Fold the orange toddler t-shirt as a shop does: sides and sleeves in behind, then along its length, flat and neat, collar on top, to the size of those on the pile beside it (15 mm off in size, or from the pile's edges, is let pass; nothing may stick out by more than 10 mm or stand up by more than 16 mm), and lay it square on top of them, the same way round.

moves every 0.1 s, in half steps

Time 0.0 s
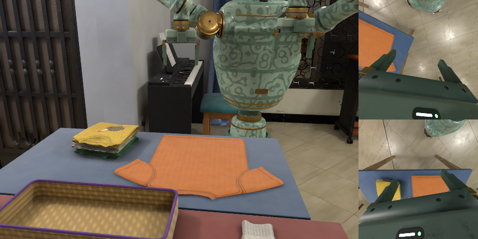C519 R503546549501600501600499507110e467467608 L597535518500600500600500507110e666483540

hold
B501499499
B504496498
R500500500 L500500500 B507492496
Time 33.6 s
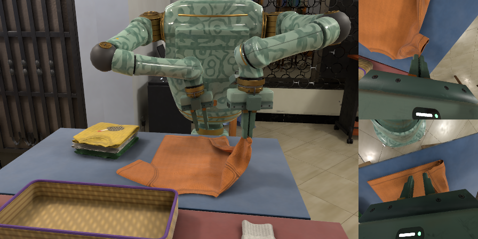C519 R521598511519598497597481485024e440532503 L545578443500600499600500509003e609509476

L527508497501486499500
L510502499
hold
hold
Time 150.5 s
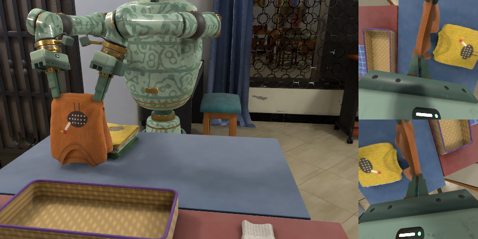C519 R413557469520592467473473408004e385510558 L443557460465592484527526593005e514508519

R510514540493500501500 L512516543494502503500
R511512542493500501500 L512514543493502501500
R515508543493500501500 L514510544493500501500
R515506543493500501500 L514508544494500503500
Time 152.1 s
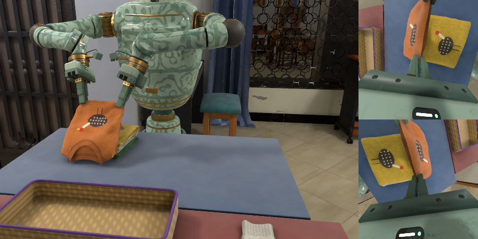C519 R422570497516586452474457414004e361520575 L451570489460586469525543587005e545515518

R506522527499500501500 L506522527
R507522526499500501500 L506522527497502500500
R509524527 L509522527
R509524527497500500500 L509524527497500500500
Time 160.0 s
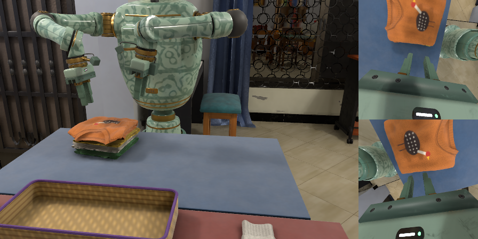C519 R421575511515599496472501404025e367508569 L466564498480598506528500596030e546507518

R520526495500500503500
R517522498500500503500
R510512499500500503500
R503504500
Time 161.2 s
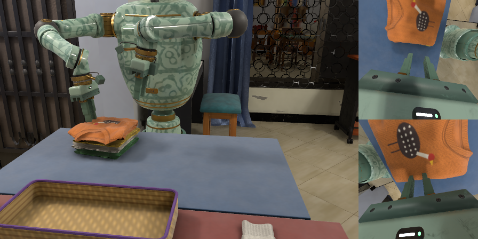C519 R422590511513599496472500404022e370515567 L466564498480598506528500596030e546507518

R501530501
R501528501
R501528501
R501526501
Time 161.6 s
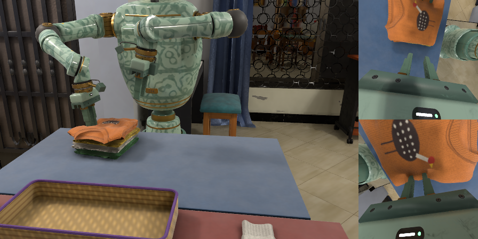C519 R422596511513599496472500404022e371519566 L466564498480598506528500596030e546507518

R501516501
hold
hold
hold
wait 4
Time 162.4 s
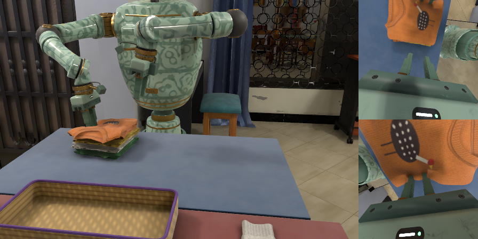C519 R422597511513599496472500404022e371520566 L466564498480598506528500596030e546507518

hold
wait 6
R503490500
R504478499
R506468497
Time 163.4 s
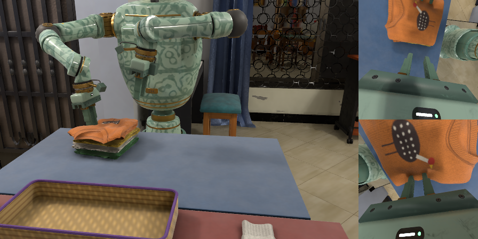C519 R423595511513599496472500404022e371519566 L466564498480598506528500596030e546507518

R507466496
R507466496
R507466496
R500460492
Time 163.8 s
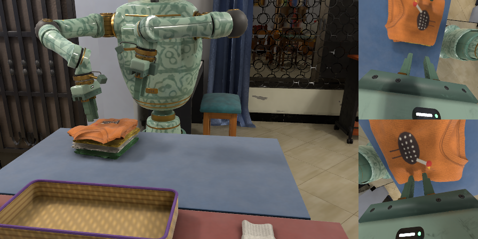C519 R424587510513599496472500404022e371515566 L466564498480598506528500596030e546507518

R494458484
R483464470499500499500
R478476455499500496500
R474482448499500496500
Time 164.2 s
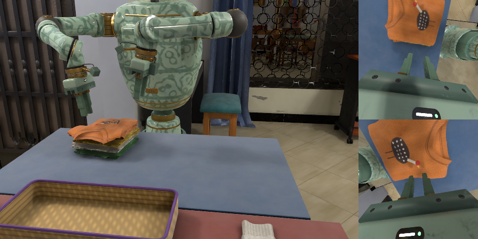C519 R421581504515599496472500404022e373512564 L466564498480598506528500596030e546507518

R477484451499500496500
R486488470
hold
R499498501
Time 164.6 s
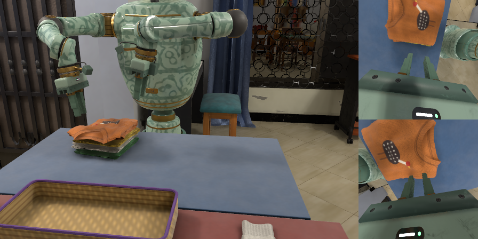C519 R418579497517598496472500404022e376512563 L466564498480598506528500596030e546507518

hold
R499502499
R493510495499500499500
R488520492499500496500
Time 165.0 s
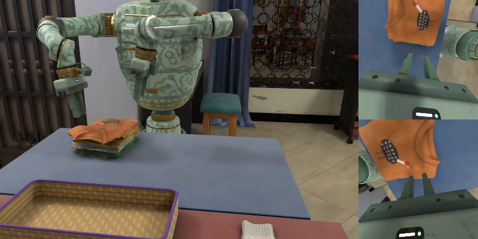C519 R417580496517598495472500404022e376512563 L466564498480598506528500596030e546507518

R484526488
R485528487499500496500
R495526491
R503526497
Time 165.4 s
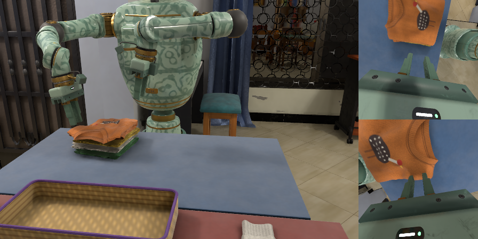C519 R415586494520598495472501404022e376517562 L466564498480598506528500596030e546507518

R509526498
R510528499
R510526499
R507524499
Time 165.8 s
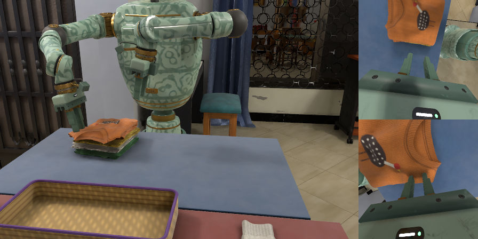C519 R417592493520598495472500404022e379520561 L466564498480598506528500596030e546507518

R506522500
R503518500
R503518500
R501518501
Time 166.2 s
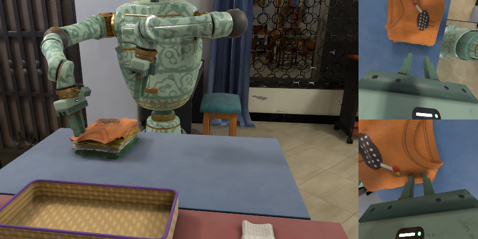C519 R418596493520598495472500404022e380523561 L466564498480598506528500596030e546507518

R501512501
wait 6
R500500500
hold
hold
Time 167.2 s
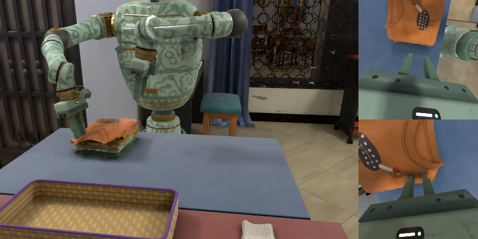C519 R418597493520598494472500404022e381524561 L466564498480598506528500596030e546507518

R501492501
R501482501
R500478500
R500476500
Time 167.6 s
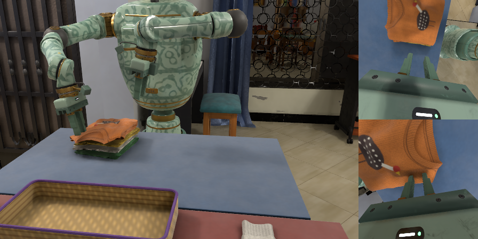C519 R418594493520598494472500404022e380522561 L466564498480598506528500596030e546507518

R500466503
R501456504
R501452504
R501452504
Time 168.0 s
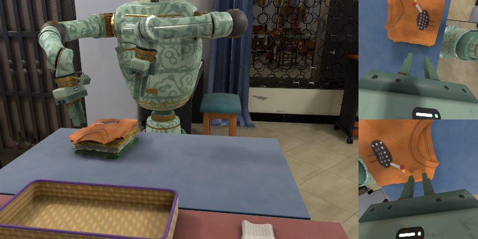C519 R418586493520598494472500404022e378517562 L466564498480598506528500596030e546507518

R500452506
R501454504
R501470504
hold
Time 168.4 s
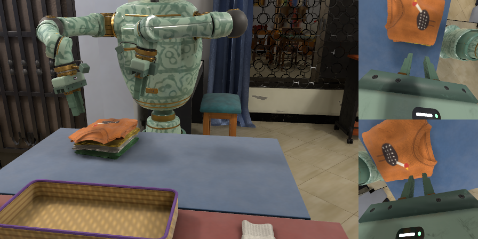C519 R418578494520598494472500404022e376512562 L466564498480598506528500596030e546507518

hold
hold
R508500506 L498510489501500501500
R518500511 L497522476501500504497
R525502512 L496530466502498509500
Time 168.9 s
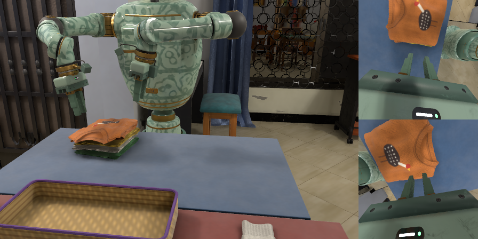C519 R419578495520598495472500404022e376512562 L466566496479598507528499596029e545509518

R529502514 L495534462502498511500
R532502517 L493536460502500511500
R532502520 L493538457501500510497
R530502518 L493536457501500510500
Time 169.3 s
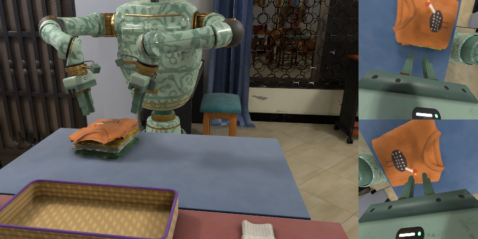C519 R426579498520598494472500404022e377512562 L465574487471595509528499596024e543515518

R529500517 L493536460502500511500
R526500514 L494532464501500510500
R522500512 L494526470501500507500
R512500508 L496512484
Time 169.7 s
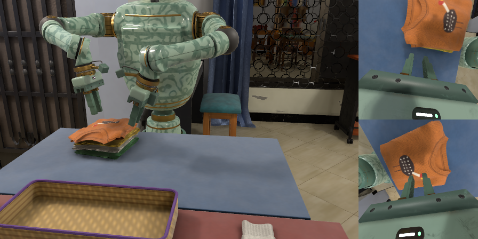C519 R431579501520598494472500404022e377512562 L463581480465593511528499596024e538521518

R504500504
L500498500
hold
hold
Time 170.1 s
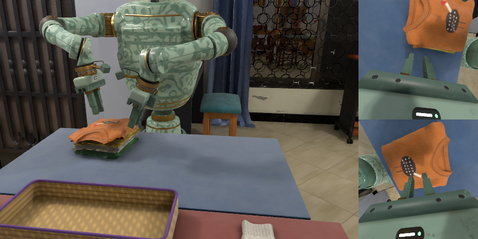C519 R432579502520598495472500404022e377512562 L463582478465593511528499596024e538521518

R507526502500500500508
R513550502
R511550503
R504532502
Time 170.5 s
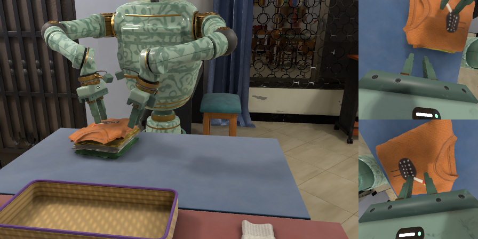C519 R434588502520598495472500404030e379517561 L463582478465593511528499596024e538521518

R501524501
R501524501
R500524500
R499524501
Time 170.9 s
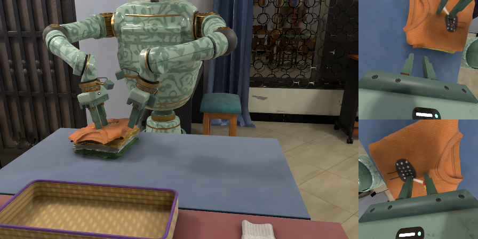C519 R434593502520598495472500404030e380520561 L463582478465593511528499596024e538521518

R500524503
R500522500
R500516500
hold
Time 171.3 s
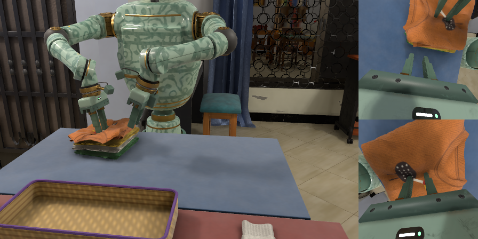C519 R434596502520598494472500404030e381522561 L463582478465593511528499596024e538521518

hold
R500502503
hold
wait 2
R500484500
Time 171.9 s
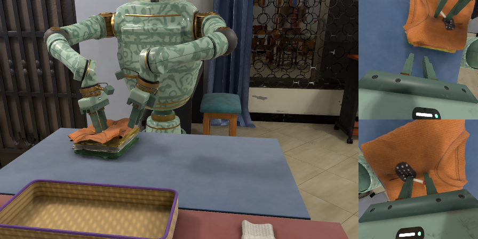C519 R434597502520598494472500404030e381523561 L463582478465593511528499596024e538521518

R500468500
R499456501
R496450501
R496448501
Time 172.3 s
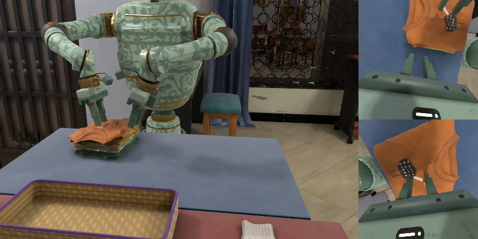C519 R433587502520598494472500404030e379518561 L463582478465593511528499596024e538521518

R496450498
R497468500
hold
hold
hold
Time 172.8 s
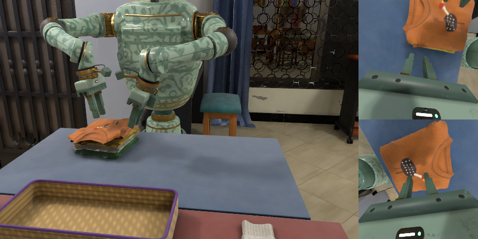C519 R432582502520598494472500404030e378514561 L463582478465593511528499596024e538521518

R476498500500500500497 L491498505497500497500
R452496498500500500496 L484496509496500493500
R438494497 L475496512496500490500
R438494497 L473496512498500489500
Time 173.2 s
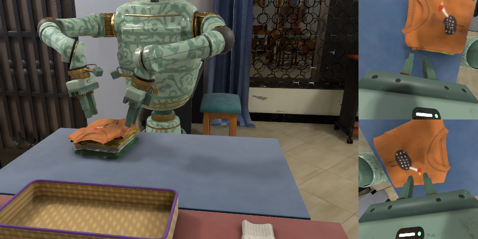C519 R426582501520598495472500404026e374513564 L461581479468594510528500596024e535520517

R439496496 L471496513496500487500
R439496496499500501496 L471494513496500487500
R441494498 L475494512496500487500
R443494498500500500500 L480494510496500490500
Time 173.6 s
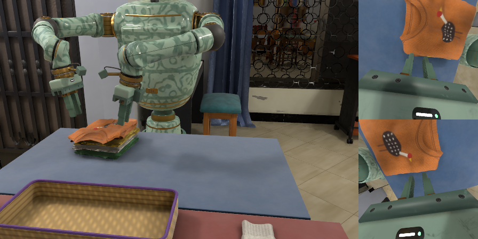C519 R412581500520598494472500404022e369513567 L454581482478597507528499596024e526517517

R465496500 L487496507497500494500
R489498500
hold
R501500501
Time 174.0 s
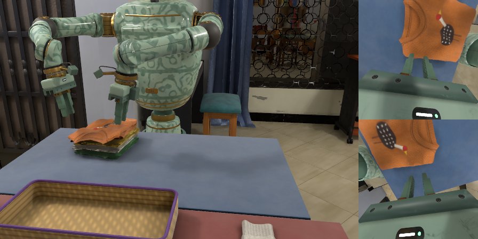C519 R407580500520598494472500404022e367513568 L452580483480598506528500596024e524516517

R500502500501500501503
R499516493501500507500 L499504501501500504500
R499532482504500513500 L497508503502500509500
R501542477504500516500 L497512503504500513500
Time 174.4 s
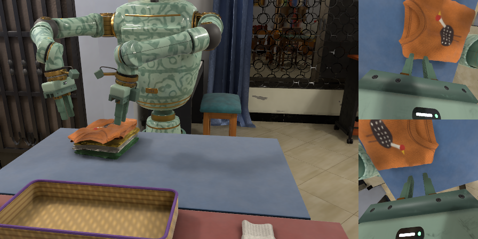C519 R407584498515599496472500404025e371514566 L452581483478597507528499596024e525518517

R501540477504500516500 L497510503502500511500
R501538486502500511500 L497514506501500507500
R503536494501500507500 L498518504
R506534497501500504500 L500520503
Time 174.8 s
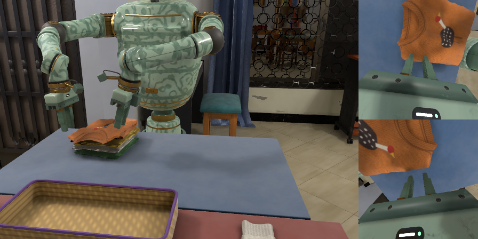C519 R407592495507600498472500404025e379518561 L452585483472596508528500596024e527521518

R507532496501500504500 L500520503
R509520498 L500522503
R509506498 L501524501500500500497
R509500498 L503526500
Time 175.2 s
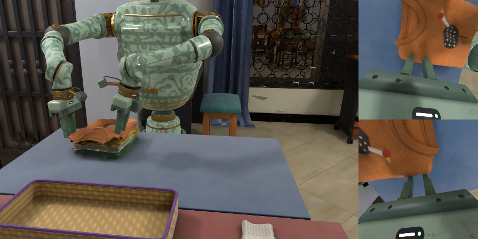C519 R409597494505600499472500404025e382520560 L451589483472596508528500596021e526524518

R510498499 L503526500
R510498499 L501522501
R507498499 L500520503
R507498499 L501522501
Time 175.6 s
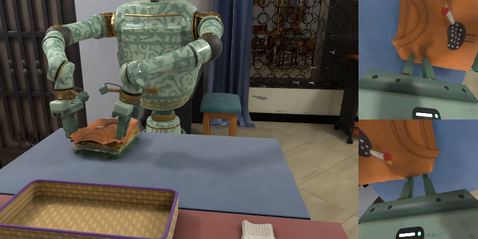C519 R410597493505600499472500404025e383520559 L452594483472596508528500596021e526526519

R507500499 L500520500
L500512500
hold
hold
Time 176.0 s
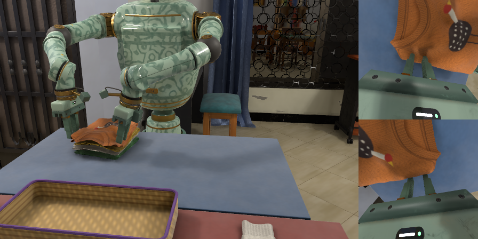C519 R411597493505600499472500404025e384521559 L452597483472596508528500596021e525528519

hold
hold
L501484501
L501466501
L501454504501500501500
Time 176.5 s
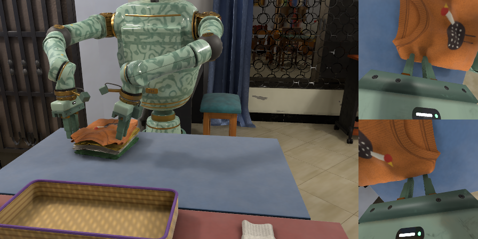C519 R411597493505600499472500404025e384521559 L452594483472596508528500596021e526526518

L501452507
L502450509501500501500
L504454513501500501503
L506470536
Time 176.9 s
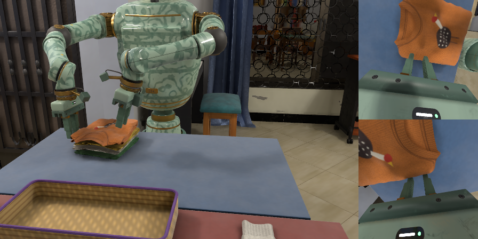C519 R411597493505600499472500404025e384521559 L452583486471595509528499596024e529521517

L510488558
R501498501 L510498570
L511502568
L508516550
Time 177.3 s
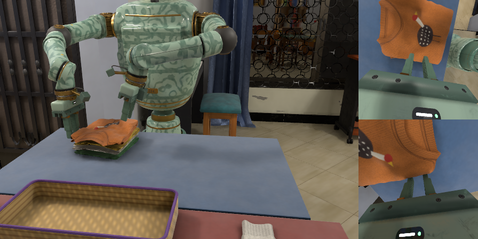C519 R411597493505600499472500404025e384521559 L455583499471595509528500596024e538520517

L503530527
L501534510
L501528504
L501524501
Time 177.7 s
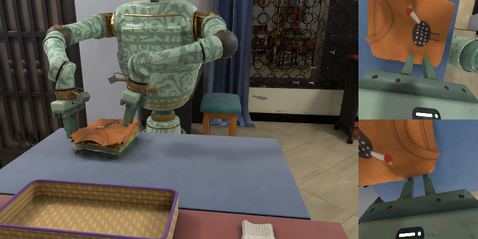C519 R411597493505600499472500404025e384520559 L455590502471595509528499596024e539524518

L501524501
L500522500
L500522500
L501524501
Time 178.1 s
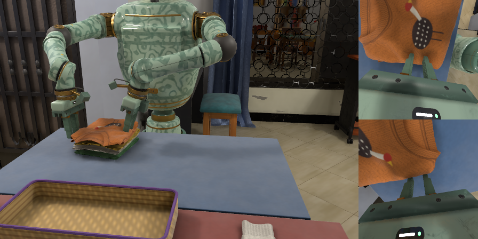C519 R411597493505600499472500404025e384520559 L455595501471595509528499596024e538526518

L501522501
L501514501
hold
hold
hold
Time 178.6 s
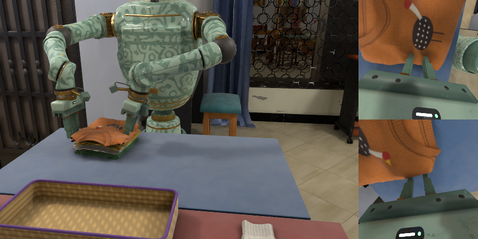C519 R411597493505600499472500404025e384520559 L455597502471595509528499596024e538528519

L500484500
L500466500
L501450499
L502442496
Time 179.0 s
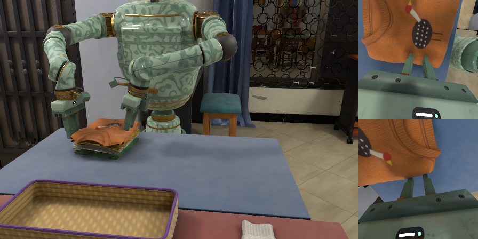C519 R411597493505600499472500404025e384521559 L455593501471595509528499596024e539525518

L502440496499500499500
L502444496500500497500
L500464497
L501486499
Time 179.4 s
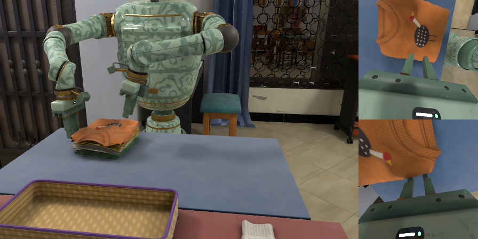C519 R411597493505600499472500404025e384520559 L455581500472596509528499596024e539518517

hold
hold
L506502480499500499500
L513504458497500494500
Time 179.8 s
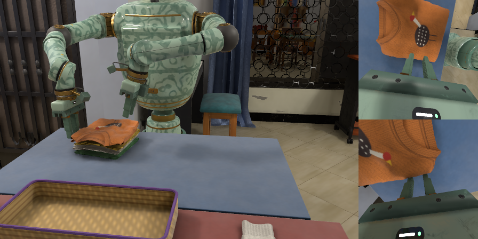C519 R411597493505600499472500404025e384520559 L456581499472596509528499596024e539518517

L516506450497500494500
L518504448497500494503
L516504450497500494500
L516504450497500494500
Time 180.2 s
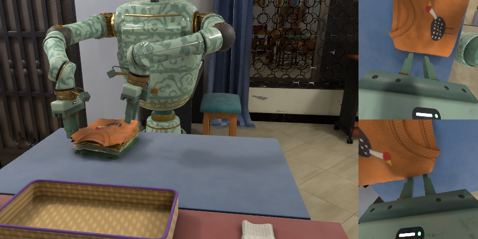C519 R411597493505600499472500404025e384520559 L459582489476597508528499596027e535517517

L516504450497500494500
L518504451497500494500
L511502471
hold
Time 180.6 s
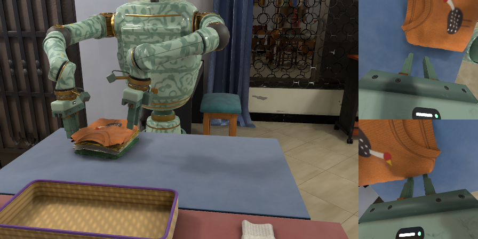C519 R411597493505600499472500404025e384520559 L463583478480598507528499596027e531517517

hold
hold
hold
R488494505499500499500
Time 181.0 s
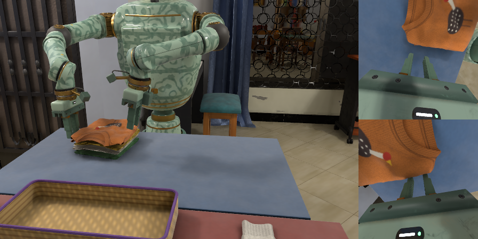C519 R411597493505600499472500404025e384520559 L463583478480598507528499596027e531517517

R480488508497500497500
R481470509497500494500
R488456508498500491500
R494446508498500491500
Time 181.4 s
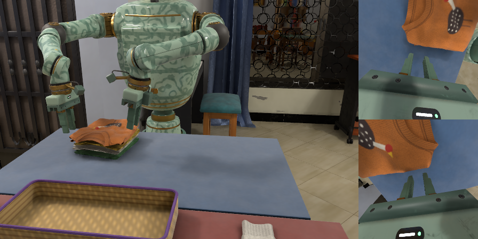C519 R408591494509600497472500404025e378517562 L463583478480598507528499596027e531517517

R495446510498500491500
R494444508498500491500
R494450508499500490500
R497468506
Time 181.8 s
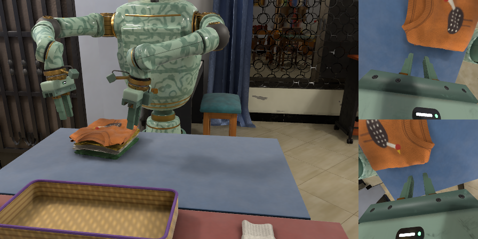C519 R406580496516599495472500404025e372512565 L463583478480598507528499596027e531517517

hold
hold
hold
R501518499 L498512504499500499497
